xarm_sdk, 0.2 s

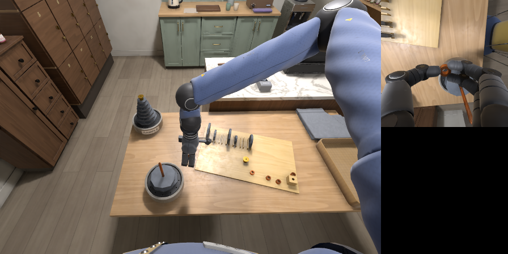R 553 -3 1002, 1 0 -100, -98 18 -1, 12, tips 0 -19 158, 15 15 160, -15 16 160. Base. Head 0 50. Camera 135 -5 1727, 64 0 -77, 0 -100 0
arm.set_servo_cartesian([553.4, -2.5, 1002.4, -179.6, 0.0, -100.4])
arm.set_gripper_position(69)
arm.move_thumb(0.0, -19.4, 158.3)
arm.move_index(15.2, 15.3, 160.1)
arm.move_middle(-15.2, 15.8, 160.2)
base.move(0.0, 0.0, 0.0)
head.move(0.1, 49.9)

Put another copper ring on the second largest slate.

arm.set_servo_cartesian([534.5, 47.7, 1034.3, -179.7, 0.1, -90.9])
arm.set_gripper_position(0)
arm.move_thumb(0.0, -16.1, 157.3)
arm.move_index(15.2, 11.5, 158.2)
arm.move_middle(-15.2, 11.0, 157.4)
base.move(0.1, -0.1, 0.0)
